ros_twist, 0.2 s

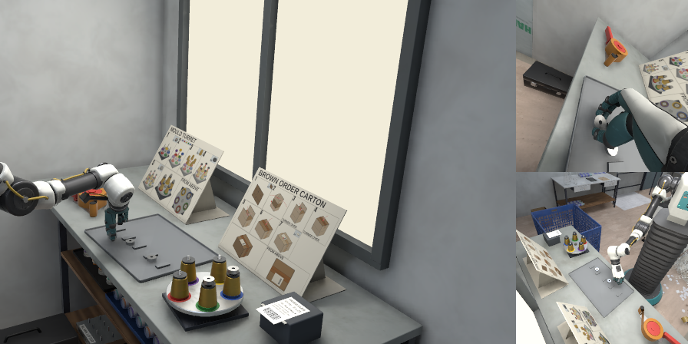R 556 -165 35, 0 0 -100, 57 82 0, 22, tips 15 27 124, 23 64 125, 7 65 125, -10 40 60, -21 40 55. Base. Camera -552 -1465 827, 79 53 -31, 57 -82 7

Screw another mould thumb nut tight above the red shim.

twist: {linear: {x: -0.015, y: -0.048, z: 0.132}, angular: {x: 0.00, y: 0.00, z: -0.16}}
gripper: {position: 0.007}
thumb: {thumb_x: 0.000, thumb_y: 0.000, thumb_z: 0.000}
index: {index_x: 0.000, index_y: 0.000, index_z: 0.000}
middle: {middle_x: 0.000, middle_y: 0.000, middle_z: 0.000}
ring: {ring_x: 0.000, ring_y: 0.000, ring_z: -0.009}
little: {little_x: -0.001, little_y: 0.001, little_z: -0.005}
cmd_vel: {linear: {x: 0.000, y: 0.000}, angular: {z: 0.00}}
